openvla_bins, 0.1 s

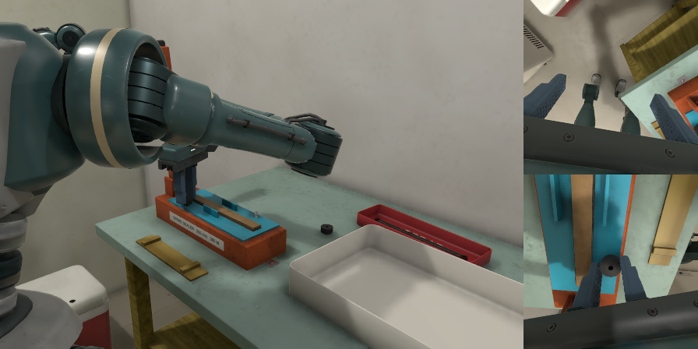R -164 45 972, 0 94 34, -47 30 -83, 25. L -425 -110 1078, 0 94 35, 99 5 -11, 110. Base. Camera 462, 0 -94 -34

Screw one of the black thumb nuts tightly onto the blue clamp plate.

128 128 128 128 128 128 93 128 128 128 128 128 128 255 128 128 128
